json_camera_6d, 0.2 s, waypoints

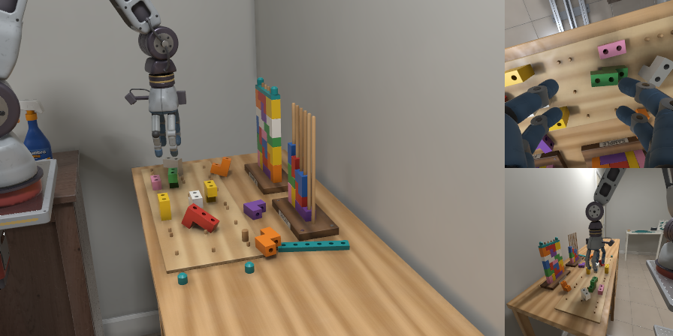R -207 -55 1355, 4 94 35, -4 -35 94, 65, tips 19 -41 146, 18 41 147, -18 40 147, -18 -41 147. Camera 1386, -4 -94 -35
{"arm": {"position": [-0.207, -0.055, 1.355], "rotation": [-0.998, 0.052, -0.026, -0.042, -0.347, 0.937], "gripper": 0.065, "thumb": [0.019, -0.041, 0.146], "index": [0.018, 0.041, 0.147], "middle": [-0.018, 0.040, 0.147], "ring": [-0.018, -0.041, 0.147]}}

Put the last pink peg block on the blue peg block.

{"arm": {"position": [-0.247, -0.032, 1.387], "rotation": [-0.981, 0.095, -0.167, -0.190, -0.338, 0.922], "gripper": 0.066, "thumb": [0.019, -0.041, 0.146], "index": [0.018, 0.042, 0.147], "middle": [-0.018, 0.041, 0.146], "ring": [-0.018, -0.041, 0.147]}}
